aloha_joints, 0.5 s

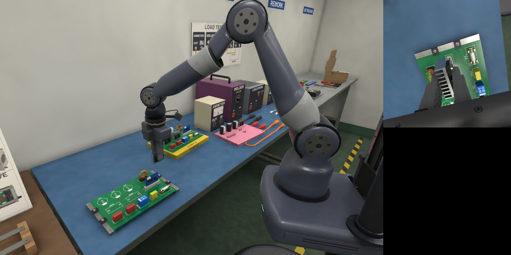R joints 2 41 82 0 57 121, 544 -16 130, 0 -1 -100, -84 54 -1, 18. Torso joints 493. Base. Camera 285 620 540, 19 -89 -41, -98 -21 1
[0.031, 0.718, 1.430, -0.006, 0.988, 2.113, 0.16, 0.493, 0.000, 0.000, 0.000]

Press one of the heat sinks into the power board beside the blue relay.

[-0.144, 0.895, 1.195, 0.001, 1.046, 2.273, 0.00, 0.493, 0.000, 0.000, 0.000]
